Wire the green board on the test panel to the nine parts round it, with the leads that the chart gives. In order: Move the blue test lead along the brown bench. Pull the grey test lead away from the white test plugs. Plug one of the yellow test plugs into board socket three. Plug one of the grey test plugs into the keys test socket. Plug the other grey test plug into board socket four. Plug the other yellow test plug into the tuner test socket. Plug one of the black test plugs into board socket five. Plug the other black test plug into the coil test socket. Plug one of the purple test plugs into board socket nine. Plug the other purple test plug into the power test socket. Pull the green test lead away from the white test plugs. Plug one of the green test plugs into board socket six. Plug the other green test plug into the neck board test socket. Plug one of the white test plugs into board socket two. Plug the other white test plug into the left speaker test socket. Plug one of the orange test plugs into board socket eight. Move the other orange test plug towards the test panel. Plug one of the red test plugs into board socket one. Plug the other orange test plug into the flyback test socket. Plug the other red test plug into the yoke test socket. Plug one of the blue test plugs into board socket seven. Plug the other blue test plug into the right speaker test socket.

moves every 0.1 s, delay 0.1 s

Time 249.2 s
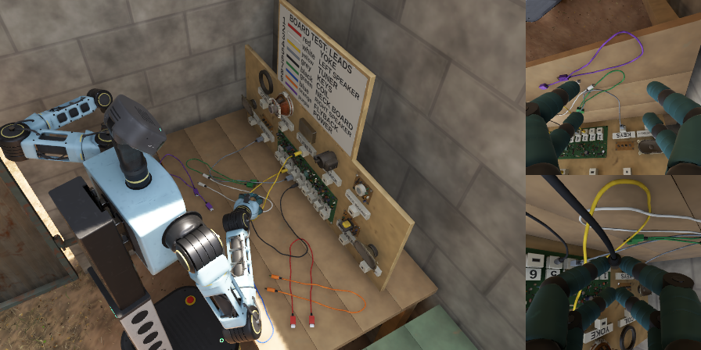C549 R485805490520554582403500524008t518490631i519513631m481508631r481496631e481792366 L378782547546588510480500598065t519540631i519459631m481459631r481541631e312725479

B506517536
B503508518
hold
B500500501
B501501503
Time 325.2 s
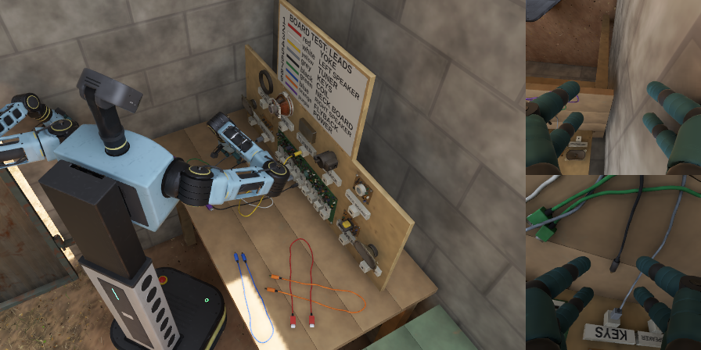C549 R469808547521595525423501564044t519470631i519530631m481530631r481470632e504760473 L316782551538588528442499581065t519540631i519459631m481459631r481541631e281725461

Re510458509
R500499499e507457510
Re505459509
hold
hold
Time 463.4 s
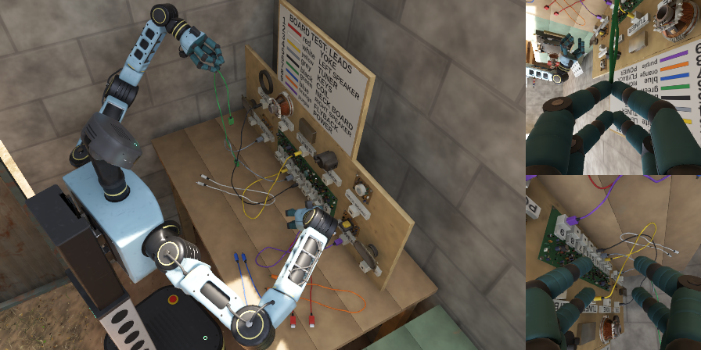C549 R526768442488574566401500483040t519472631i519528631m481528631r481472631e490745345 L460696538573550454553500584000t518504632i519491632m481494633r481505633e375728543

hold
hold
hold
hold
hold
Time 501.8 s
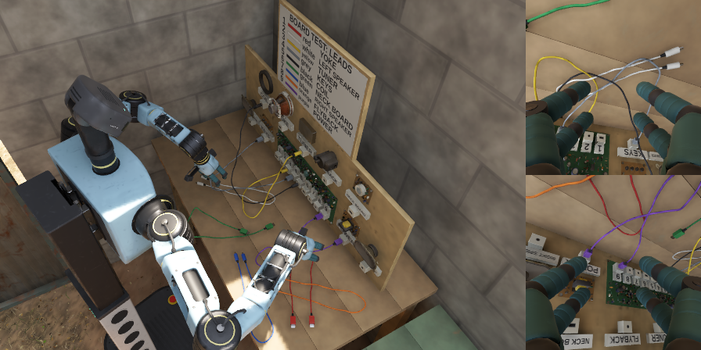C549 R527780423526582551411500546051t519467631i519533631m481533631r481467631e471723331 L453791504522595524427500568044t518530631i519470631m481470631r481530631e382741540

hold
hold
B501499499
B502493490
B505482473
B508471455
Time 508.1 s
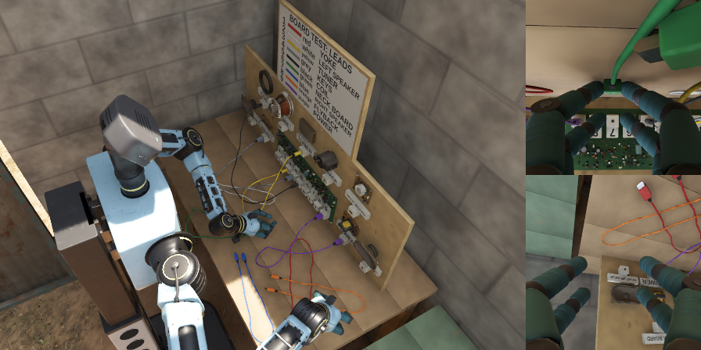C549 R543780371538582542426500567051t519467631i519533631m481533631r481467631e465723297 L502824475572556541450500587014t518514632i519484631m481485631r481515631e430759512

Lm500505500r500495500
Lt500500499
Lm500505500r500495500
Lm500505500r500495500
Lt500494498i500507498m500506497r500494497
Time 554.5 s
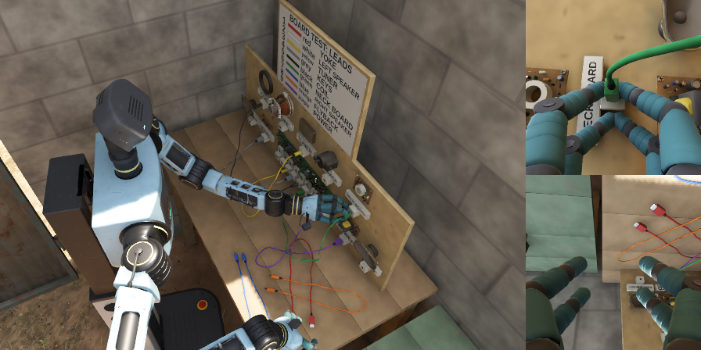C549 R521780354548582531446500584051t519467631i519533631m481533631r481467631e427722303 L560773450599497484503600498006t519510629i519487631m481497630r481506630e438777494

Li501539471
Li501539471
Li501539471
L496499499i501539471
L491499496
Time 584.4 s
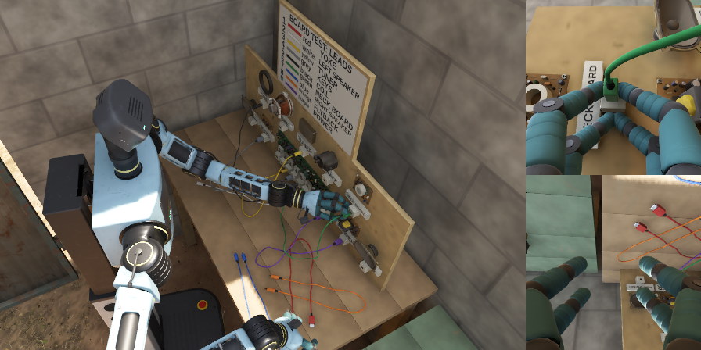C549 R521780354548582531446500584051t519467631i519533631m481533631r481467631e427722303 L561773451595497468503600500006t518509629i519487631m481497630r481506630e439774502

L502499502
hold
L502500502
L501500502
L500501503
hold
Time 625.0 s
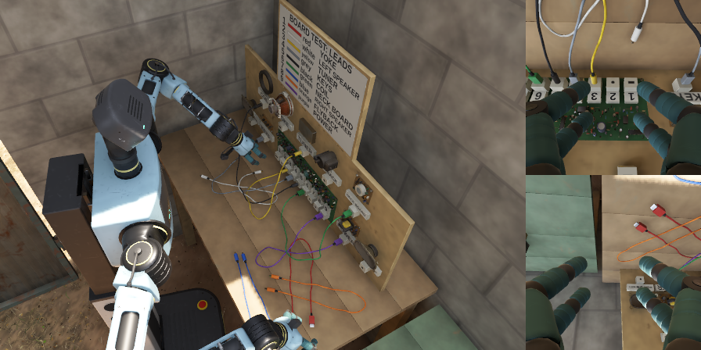C549 R521780355548582531446500584051t519467631i519533631m481533631r481467631e427722303 L489790529548584525453500588045t519530631i519470631m481470631r481530631e403720556

L491520495493500511500
L494512497496500507500
L496506498
hold
hold
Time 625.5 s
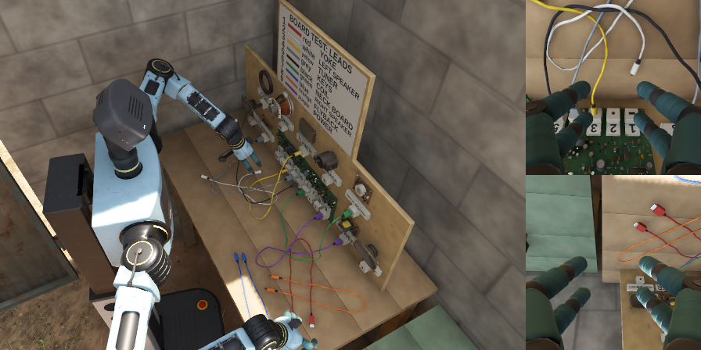C549 R521780355548582531446500584051t519467631i519533631m481533631r481467631e427722303 L485798527534592518453500588045t519530631i519470631m481470631r481530631e406720556

hold
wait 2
Le497505499
Le496509499
Le494512499
Le496513498
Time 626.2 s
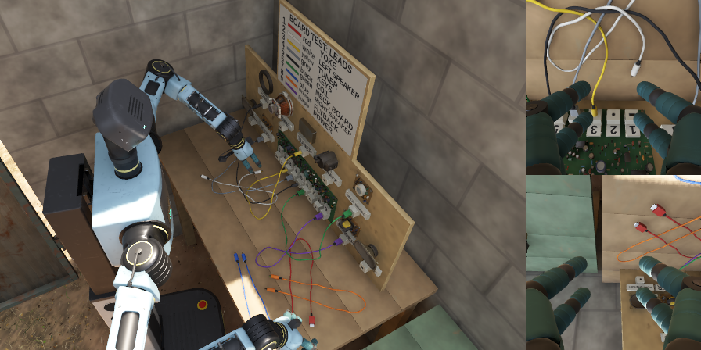C549 R521780355548582531446500584051t519467631i519533631m481533631r481467631e427722303 L485798527533593517453500588045t519530631i519470631m481470631r481530631e406721556

Le495514498
hold
Le495513498
Le494514498
Le494516497
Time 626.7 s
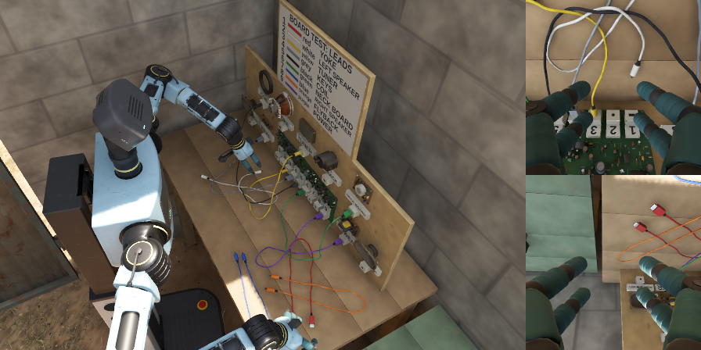C549 R521780355548582531446500584051t519467631i519533631m481533631r481467631e427722303 L485798527533593518453500588045t519530631i519470631m481470631r481530631e404726555

Le493517497
Le493518496
Le492521495
Le492525493
Le490531490
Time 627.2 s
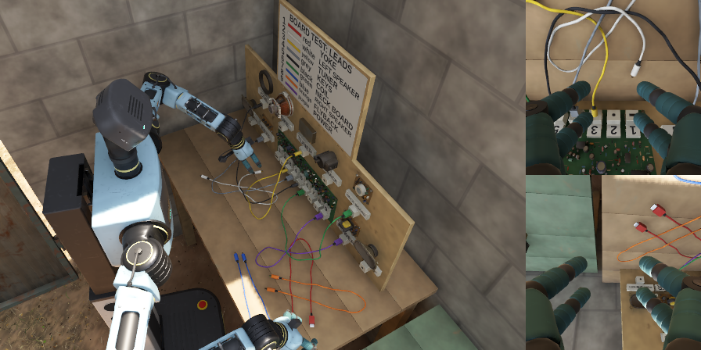C549 R521780355548582531446500584051t519467631i519533631m481533631r481467631e427722303 L485798527533593517454500589045t519530631i519470631m481470631r481530631e401733554

Le489538486
L499500501e488542483
Le491533485
hold
hold
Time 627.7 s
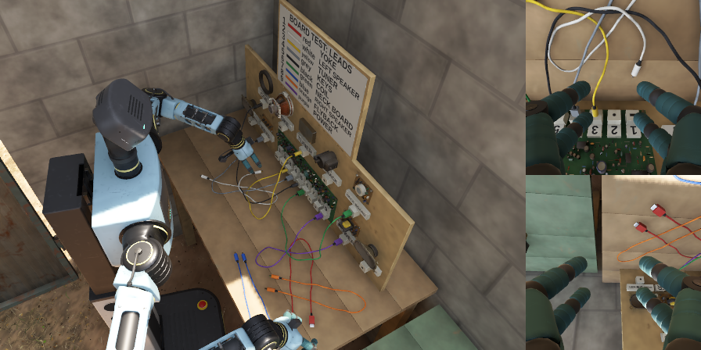C549 R521780355548582531446500584051t519467631i519533631m481533631r481467631e427722303 L485798527533593517454500589045t519530631i519470631m481470631r481530631e397746549

hold
hold
hold
L493500498
L486500497500501499500
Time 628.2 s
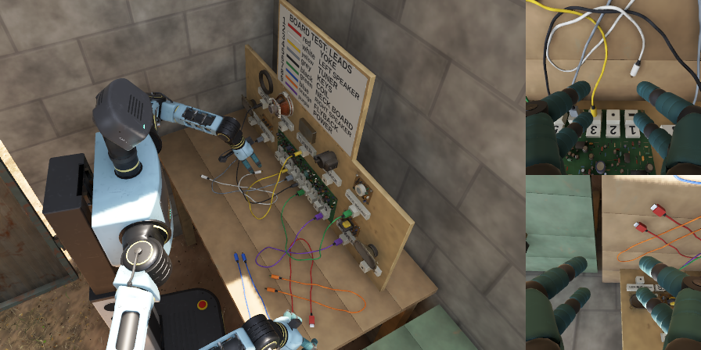C549 R521780355548582531446500584051t519467631i519533631m481533631r481467631e427722303 L485798527533593518453500588045t519530631i519470631m481470631r481530631e397748548

L474503497500503499500
L464506499501505499500e476451514
L463509501501508499500e472453510
L467512504500510499500e466476499
L473514508500511499500e459502487
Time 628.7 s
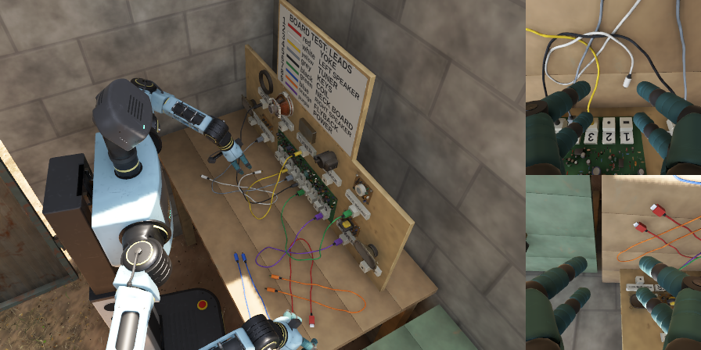C549 R521780355548582531446500584051t519467631i519533631m481533631r481467631e427722303 L476800527535592517457500590045t519530631i519470631m481470631r481530631e389736551

L480516517501511499500e462512483
L488516523502510499500
L497514523501508499500
L504510518
L505506512
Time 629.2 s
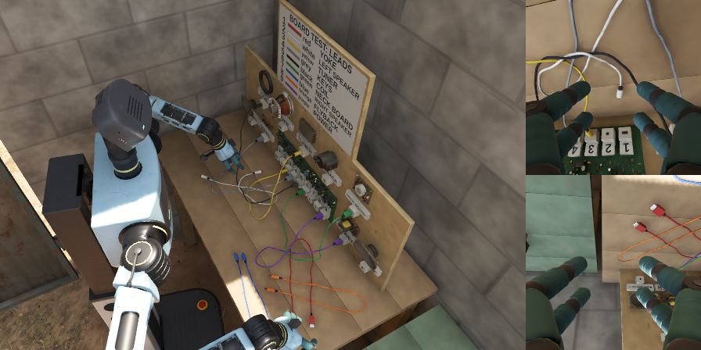C549 R520780355548582531446500584051t519467631i519533631m481533631r481467631e427723303 L470806533539591511471501596045t519530631i519470631m481470631r481530631e377737547

hold
L501501502
L500500500501500500500
hold
hold
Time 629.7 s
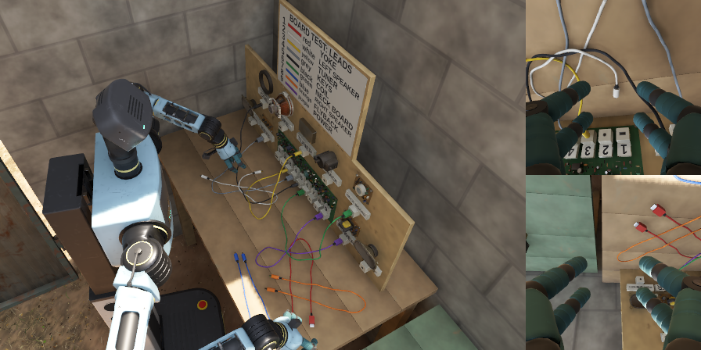C549 R521780355548582531446500584051t519467631i519533631m481533631r481467631e427723303 L471807535539591511472500596045t519530631i519470631m481470631r481530631e378737548

hold
L502501500500500499500t500495500i500506500m500506500r500494500
L507503499501500497500t500498500i500503499m500502499r500498499
L516507499502500493500t500495499i500509498m500509498r500491498
L525511498503500490500t500495500i500505500m500505500r500495500
L530515499504501486500
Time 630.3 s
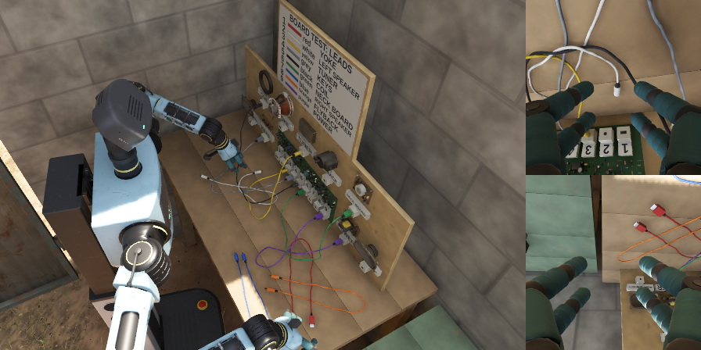C549 R520780355548582531446500584051t519467631i519533631m481533631r481467631e427723303 L473808535542590512472500596037t519527631i519474631m481474630r481526630e380736549

L533517501505501483500t500497501i500503501m500503501r500497501
L530518504505501480500t500496500i500504500m500504500r500496500
L525518507505502478500t500498499i500504499
L518518511506502476500t500493498i500511497m500511497r500489497
L511518514507502476500t500498500i500503499m500503499r500497499
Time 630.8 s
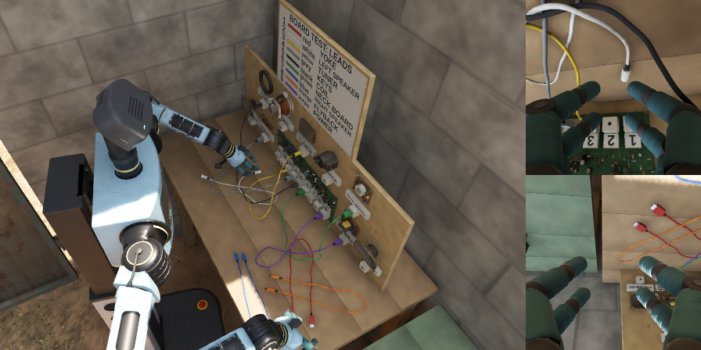C549 R521780355548582531446500584051t519467631i519533631m481533631r481467631e427723303 L486814536560578517473500596025t519521631i519480631m481480631r481520631e383746546

L507518514506502478500t500494499i500509497m500509497r500491497
L504519513505502481500t500501502i500496502m500496502r500504502
L502518510504501486500t500502501
L501517507503501490500i500494502m500494502
L501513504
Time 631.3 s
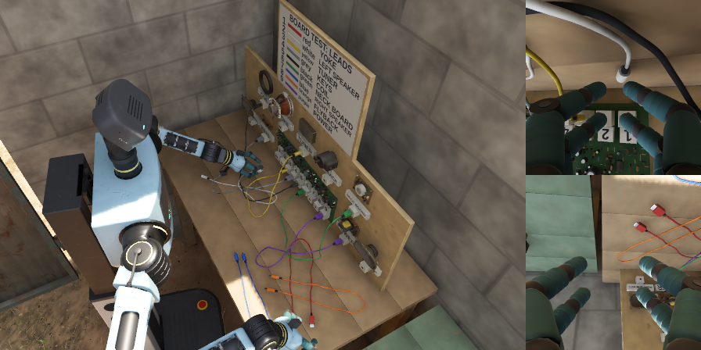C549 R520780355548582531446500584051t519467631i519533631m481533631r481467631e427723303 L490821541579557520476500597018t519518631i519484630m481484630r481516630e376759534

L500509502
hold
L500502500
Lt499500500
hold
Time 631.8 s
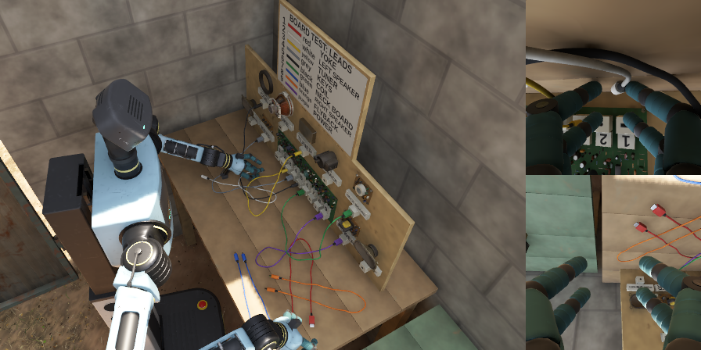C549 R521780355548582531446500584051t519467631i519533631m481533631r481467631e427723303 L491824542582553520476500597022t519519631i519481631m481481631r481519631e376764530

hold
hold
hold
L500500502
L500500503t501500500
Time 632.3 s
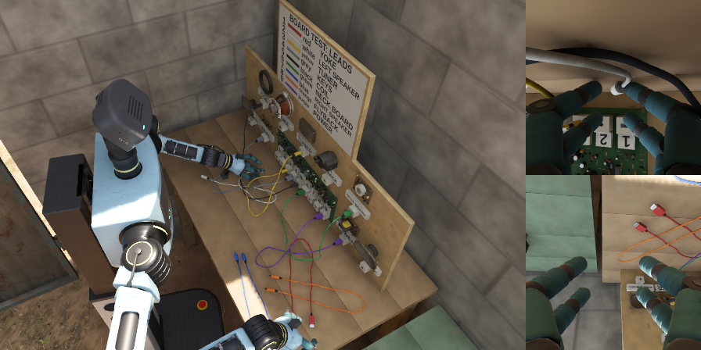C549 R521780355548582531446500584051t519467631i519533631m481533631r481467631e427723303 L491824542582553520476500597022t518519631i519481631m481481631r481519631e376764530

L500500505
L500500505
hold
L500500502
hold
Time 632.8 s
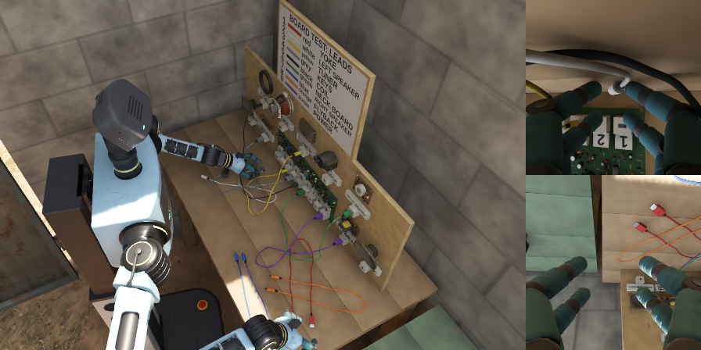C549 R521780355548582531446500584051t519467631i519533631m481533631r481467631e427723303 L491824543582553520476500597022t519519631i519481631m481481631r481519631e376763530

hold
hold
L501500501500503500500
L502500501500507500500
L503500502500512500500
L503500503500516500500
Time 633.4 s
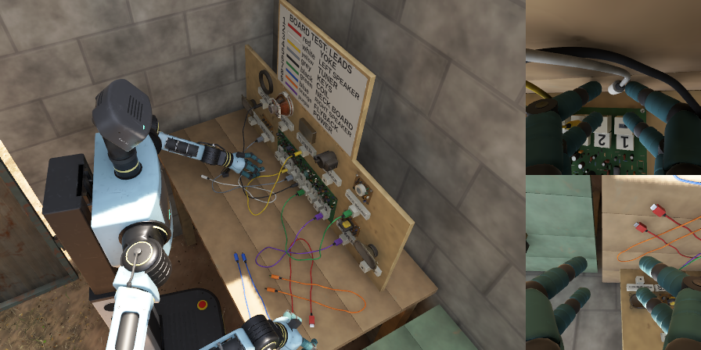C549 R520780355548582531446500584051t519467631i519533631m481533631r481467631e427723303 L491824544583553518478500598022t519519631i519481631m481481631r481519631e377762532

L502500503500516500500
L502500503499514500500
L501500503500509500500
Lt499500501
hold
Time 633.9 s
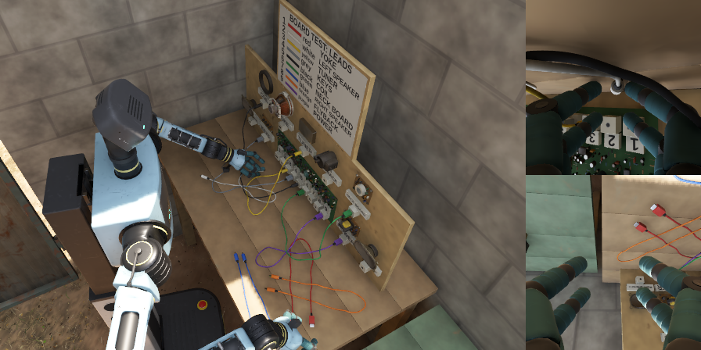C549 R521780355548582531446500584051t519467631i519533631m481533631r481467631e427723303 L493824544585553503497500600022t519519631i519481631m481481631r481519631e381754541

L500500501500501500500
hold
Lt501500499
Lt501493499i500505500m500505500r500495500
L500501502
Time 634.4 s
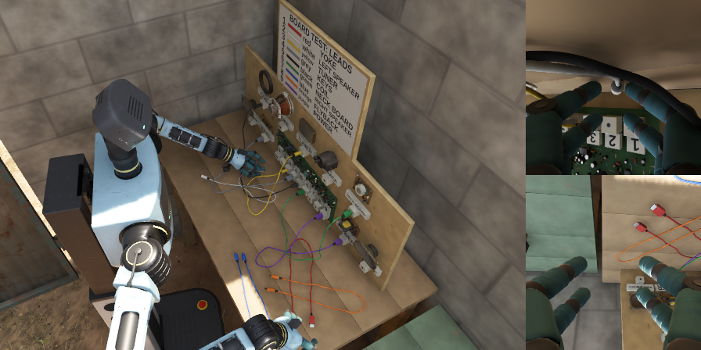C549 R521780355548582531446500584051t519467631i519533631m481533631r481467631e427723303 L493824544585553501499500600022t518519632i519481631m481481631r481519631e382753541

L501502503t500495500m500505500r500494500
L501503503t500495500i500505500m500505500r500494500
Lt500495500i500505500m500505500r500494500
Lt500495500m500505500r500494500
Lt500500499i500501500m500505500r500494500
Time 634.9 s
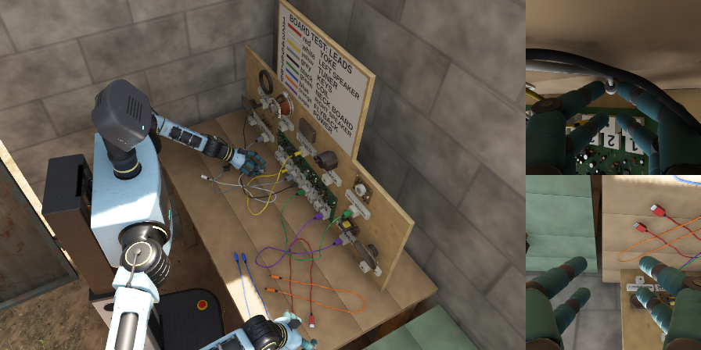C549 R520780354548582531446500584051t519467631i519533631m481533631r481467631e427723303 L493824545585553501499500600010t518511631i519484632m481488631r481510631e383753542

Lt500501500m500505500r500494500
Lm500505500r500494500
Lm500505500r500494500
Lm500506499
Lm500507499
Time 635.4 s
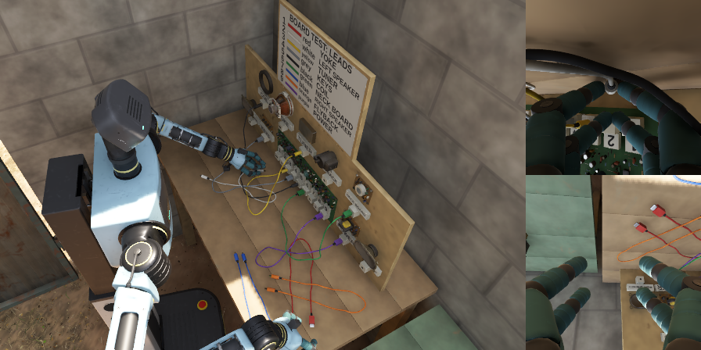C549 R520780354548582531446500584051t519467631i519533631m481533631r481467631e427723303 L493824545585553501499500600011t518511631i519484632m481492632r481505632e383753542

Lt500497499i500504499m500506498r500493497
Lt500494498i500510497m500511495r500488494
Lt500493497m500511494r500487493
L500501502
L500499502
L498498500
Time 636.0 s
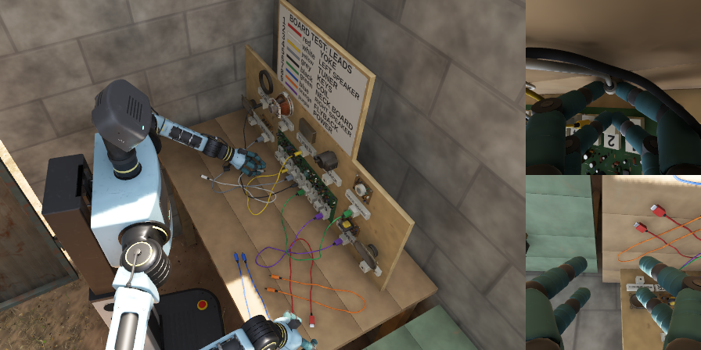C549 R520780354548582531446500584051t519467631i519533631m481533631r481467631e427723303 L493824545585553501499500600008t518509630i519484631m481493632r481504632e383753542

L495498498
L489497494t500496499i500509497m500510496r500489495
L483497491t500497500i500506498m500508497r500492497
L477497487
L473497486t500497499r500491496
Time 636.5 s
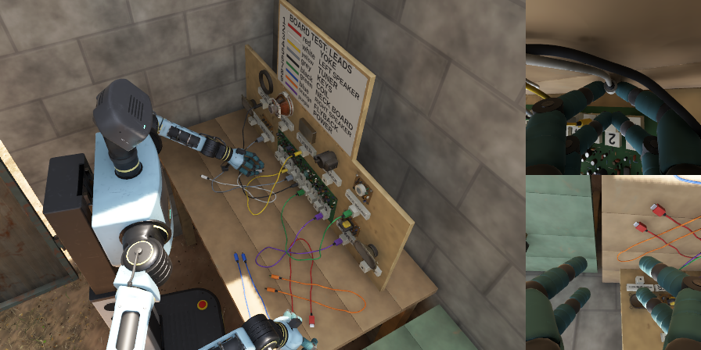C549 R521780355548582531446500584051t519467631i519533631m481533631r481467631e427723303 L491824544585553501499500600008t518509631i519485631m481492632r481504632e380753541

L470497484t500496498i500507498m500509496
L469496484
L470493485t500495498i500508497m500510496r500489495
L472491486i500509497m500511495
L475489487t500494498i500510497m500512495r500488495
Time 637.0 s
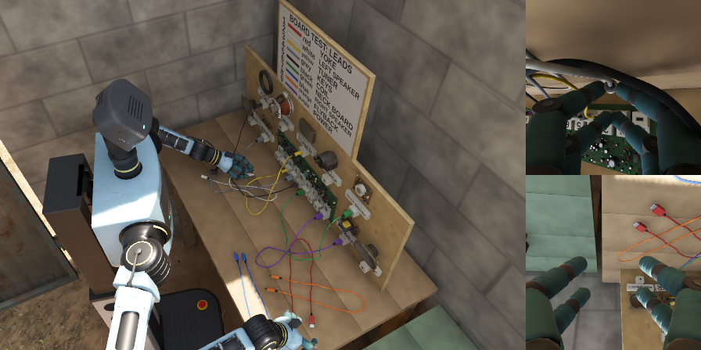C549 R521780355548582531446500584051t519467631i519533631m481533631r481467631e427723303 L480822538584554501499500600008t518509631i519485632m481492632r481504633e369751536

L479487489i500510496r500487494
L484488492
L489491495
L494494497
Lt500496498i500507497m500510496r500490495
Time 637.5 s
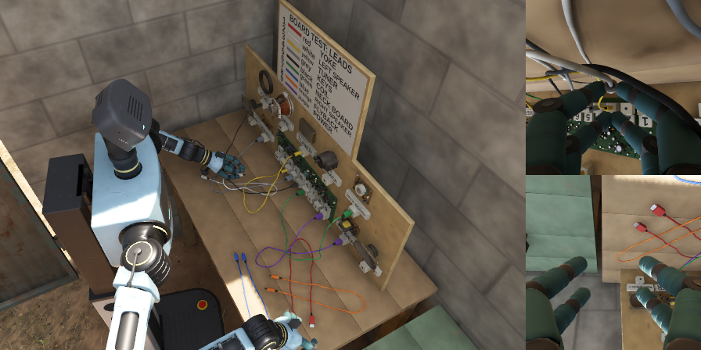C549 R520780355548582531446500584051t519467631i519533631m481533631r481467631e427723303 L472818534584554501499500600008t518509631i519486631m481492632r481504633e361747533

Li500506498m500509496r500491496
hold
hold
L503499500500498500500t500495498i500509497m500512495r500488494
L508497499500495500500t500494498i500511497m500513495r500487494
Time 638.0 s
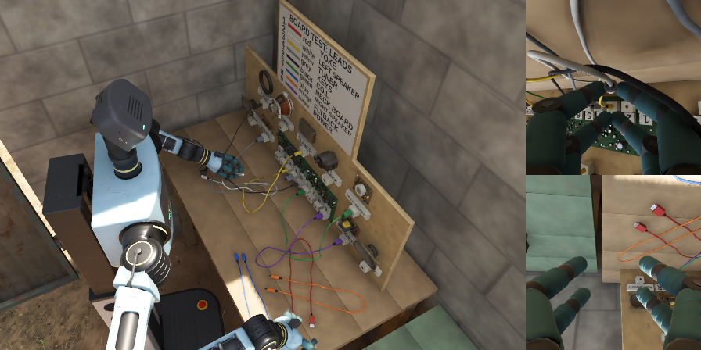C549 R520780355548582531446500584051t519467631i519533631m481533631r481467631e427723303 L471817534585553501499500600008t518509631i519485631m481492632r481504633e361746532

L517493499500490501500i500511496m500513494
L526489499500486501500
L534486498499481502500
L540485498499478502500t500493497i500511496m500514494r500486493e525542484
L542487499499478502500t500492497i500513495m500516493r500484492e532547481
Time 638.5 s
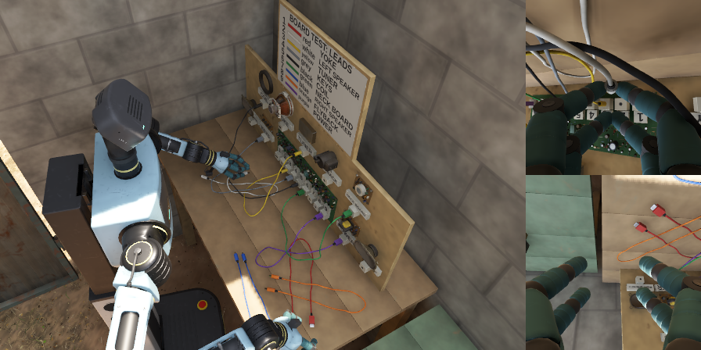C549 R520780355548582531446500584051t519467631i519533631m481533631r481467631e427723303 L478815534583554512485500599008t518510631i519486631m481493632r481504633e364752531

L543491500499480501500t500490496i500515494m500518492r500482491
L541498502499484501500t500489495i500517493m500519490r500480489
L539504505500487500500t500488495i500519492m500521489r500478488
L535508507500490500500t500487494i500521490m500523487r500477486
L530509507500493500500
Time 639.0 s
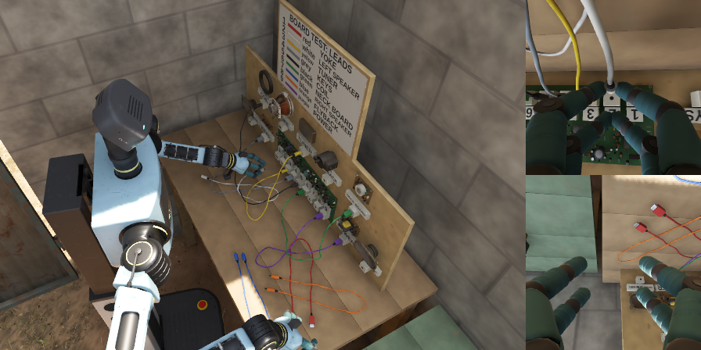C549 R521780355548582531446500584051t519467631i519533631m481533631r481467631e427722303 L495812535576556533460500592007t518509631i519486631m481493632r481504633e377769523

L523508506500495500500
L516506504500497500500
hold
Lt500489495i500518492m500520489r500480488
Lt500493497i500512495m500514493r500485492
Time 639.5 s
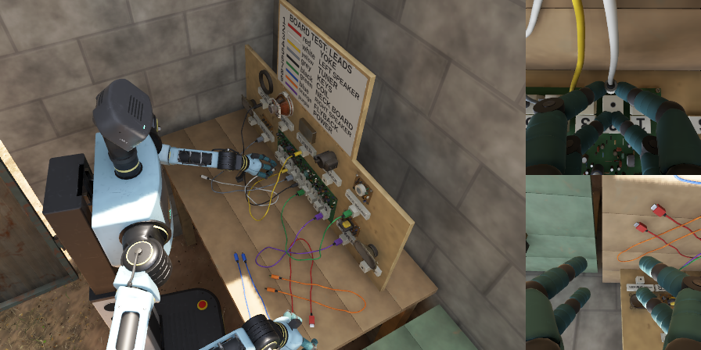C549 R521780355548582531446500584051t519467631i519533631m481533631r481467631e427722303 L504815537574556538454500589006t518509631i519486631m481493632r481504633e388776520

Lt500495498i500510496m500512494r500487494
hold
hold
L502496503500499499500
L505492505
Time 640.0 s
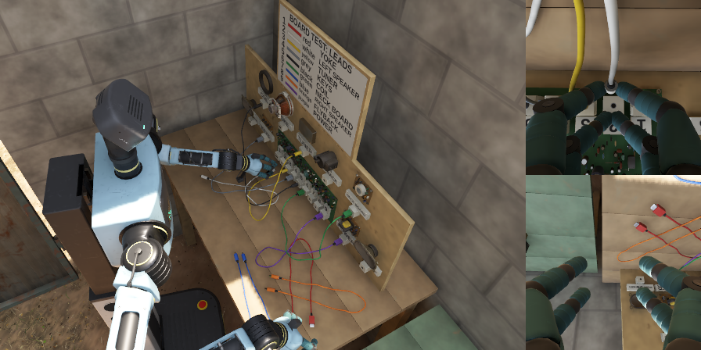C549 R521780355548582531446500584051t519467631i519533631m481533631r481467631e427722303 L504816537574556538454500589007t518509631i519486631m481493632r481504633e388776520

L507488507501498498500
L508488507501499498500
L508490507501499498500
L507492506
hold
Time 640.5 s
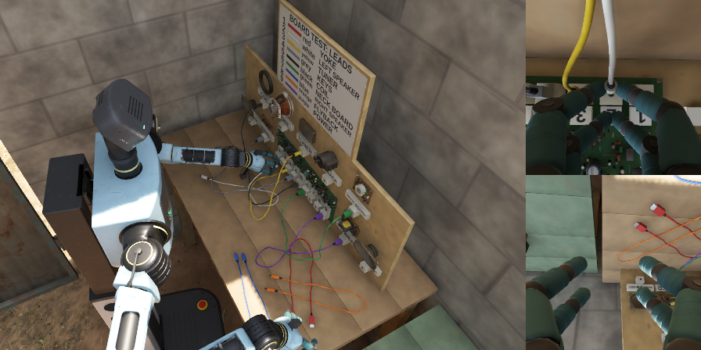C549 R521780355548582531446500584051t519467631i519533631m481533631r481467631e427722303 L507812539574554540452500588007t518509631i519486631m481493632r481504633e390776520

hold
L500499501
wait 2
L500499500
L501499500
L502499501
L503500502
